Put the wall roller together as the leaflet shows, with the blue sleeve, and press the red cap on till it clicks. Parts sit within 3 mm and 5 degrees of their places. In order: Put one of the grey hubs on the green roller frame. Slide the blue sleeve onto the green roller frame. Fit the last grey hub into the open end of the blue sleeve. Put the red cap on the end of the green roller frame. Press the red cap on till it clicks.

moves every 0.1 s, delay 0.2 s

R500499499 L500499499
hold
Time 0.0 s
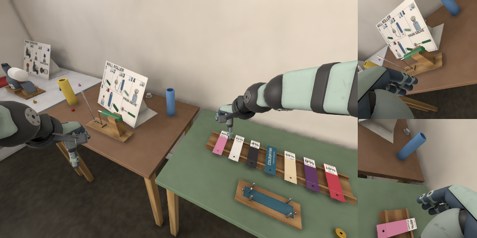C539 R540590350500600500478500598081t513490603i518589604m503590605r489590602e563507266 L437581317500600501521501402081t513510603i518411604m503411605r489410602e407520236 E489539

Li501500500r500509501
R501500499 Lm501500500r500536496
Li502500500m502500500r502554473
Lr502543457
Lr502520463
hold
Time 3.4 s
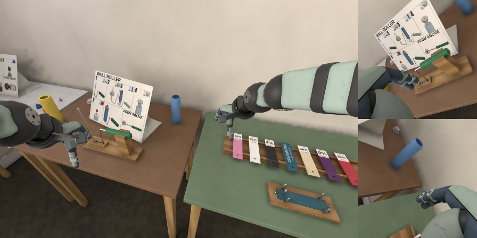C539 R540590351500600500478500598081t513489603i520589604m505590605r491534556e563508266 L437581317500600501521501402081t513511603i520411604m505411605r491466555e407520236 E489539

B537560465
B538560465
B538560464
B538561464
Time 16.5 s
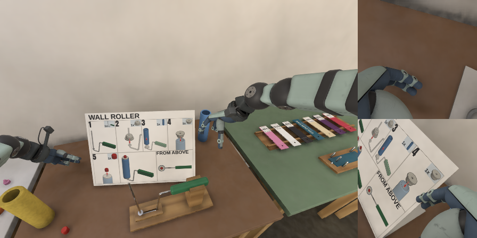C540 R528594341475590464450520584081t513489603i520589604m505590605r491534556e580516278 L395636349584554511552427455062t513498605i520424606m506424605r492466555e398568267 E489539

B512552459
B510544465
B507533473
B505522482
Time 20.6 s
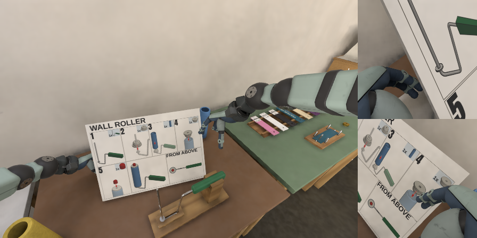C540 R528594341475590464450520584081t513489603i520589604m505590605r491534556e579516277 L429639342567574494491500400051t513492605i520429605m506430605r492466555e389568258 E489539

L514514498
L512513498
L511511498
L507506498
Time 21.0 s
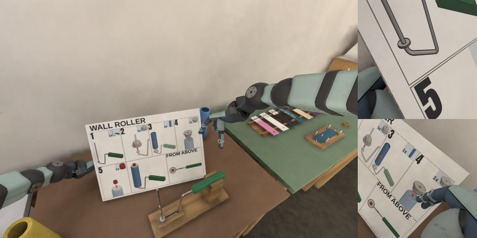C540 R528594341475590464450520584081t513489603i520589604m505590605r491534556e579516277 L435646341567574494491500400051t513492605i520429605m506430605r492466555e390570261 E489539

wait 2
Lt500499500i500502500m500502500
Lt500495500i500506500m500505500
Lt500492500i500509500m500509500
Lt500489500i500510500m500511500
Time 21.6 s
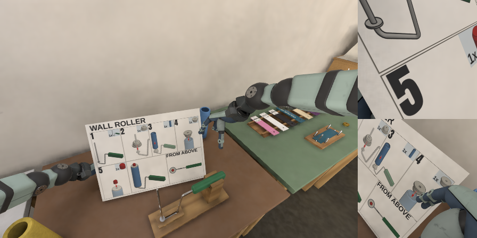C540 R528594341475590464450520584081t513489603i520589604m505590605r491534556e579516277 L437648341567574494491500400049t513492605i520430605m506431605r492466555e391572262 E489539

Lt500489500i500510500m500506500
Lt500496500i500505500m500505500
Lt500499499i500499500m500503499
L501500499t500494498i499501499m500505498
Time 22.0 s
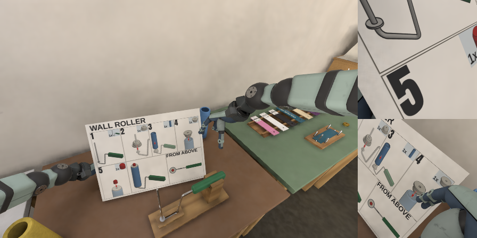C540 R528594341475590464450520584081t513489603i520589604m505590605r491534556e579516277 L437648341567574494491500400031t513483605i520441605m506439606r492466555e391572262 E489539

Lt501487497i499504498m499507497r500500497
Lt501484497i499506499m499508498
L499498499
L493492499t500486497m500508498r500500498
L485485500i500506499m500509497r500500498
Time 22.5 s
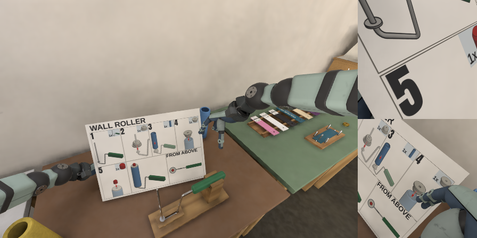C540 R528594341475590464450520584081t513489603i520589604m505590605r491534556e579516277 L437648341567574494491500400029t513483604i519442605m505440605r492466553e391572262 E489539

L477479500r500500498
L470476498
L467476497r500500498
L468477498
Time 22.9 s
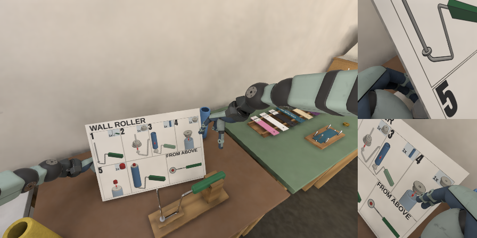C540 R528594341475590464450520584081t513489603i520589604m505590605r491534556e579516277 L429641341567574494491500400028t513482604i520443605m505440606r492466550e389569259 E489539

L473480498
L480484498t500489498i499504499m500508498r500499498
L490491499t500491498i499503499m500507498
L498497499
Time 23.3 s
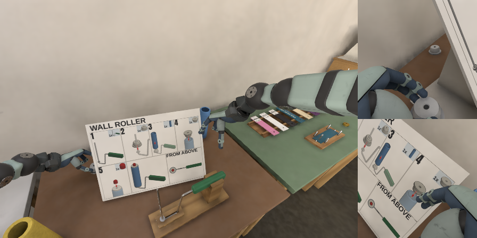C540 R528594341475590464450520584081t513489603i520589604m505590605r491534556e579516277 L416632340567574494491500400028t513482604i520443605m505440606r492466549e387565254 E489539

Lr500499499
Lm500506498
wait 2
R498501497500499501500 L497491490
R495503495499498503500 L493482480499501500500e492492481
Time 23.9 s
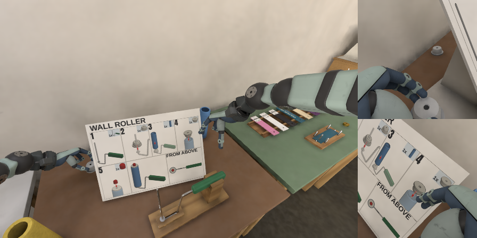C540 R528594341475590464450520584081t513489603i520589604m505590605r491534556e579516277 L414631340567574494491500400029t513483604i520443605m505440606r492464547e386565253 E489539

R493505491498497505500 L492473471499503501500
R492507489498496507500 L496467465499504501500
R492507488499495508500 L506464465499504500500t500488497m500507497r500499500
R492506488499495508500 L518463467499505500500t500486497i500504499m500508497
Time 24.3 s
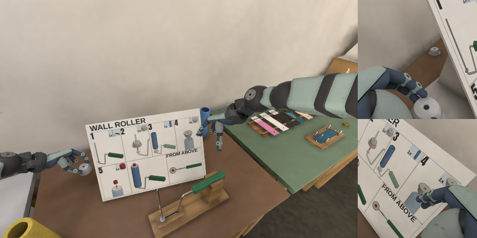C540 R526596339473588462447519582081t513489603i520589604m505590605r491534556e581517278 L411624332566575492489499401029t513483604i520443605m505440606r492464547e384561245 E489539

R492505488499496508500 L529465471499505501500i500505499
R493505488499496507500 L536468475499504500500
R495504488499496507500 L541471479499504500500
R495502488499497507500 L544473482500504500500i499504499
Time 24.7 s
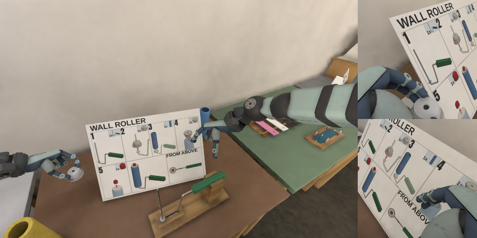C539 R522599334465584458439514578081t513489603i520589604m505590605r491534556e585521281 L418609318565575487483498401028t513483604i520443605m505440605r492463547e382554230 E489539

R496502489500497506500 L546475484500503500500
R496502488500497505500 L548477486500503500500
R497501488500498505500 L548479487500503500500
R496501488500498505500 L549480487500503499500
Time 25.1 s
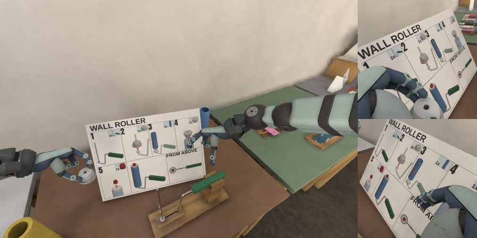C539 R519600329460580455433508574081t513489603i520589604m505590605r491534556e589524282 L437597310564575484478498403028t512483604i520443605m505440605r492463547e382550225 E489539

R496501488500497505500 L550481487500502499500
R496501487500497506500 L550482488500502499500e513482514
R496501487500498506500 L550484488500503499500e515480517
R495501485500498506500 L551486487500503499500e519478519
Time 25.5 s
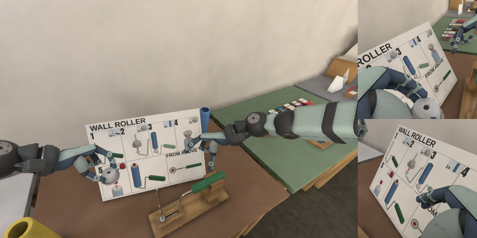C539 R517601324456576453430504571081t513489603i520589604m505590605r491534556e592526282 L459588305564575481474498404028t512483604i520443605m505440605r492463547e386542229 E489539

R495502484501498506500 L547490488501503499500e520479519
R495502482501498505500 L541497489e519484519
R494501483501498505500 L527506492500502499500
R494501485501498504500 L514513494500502499500t500491498i499502499m500506498
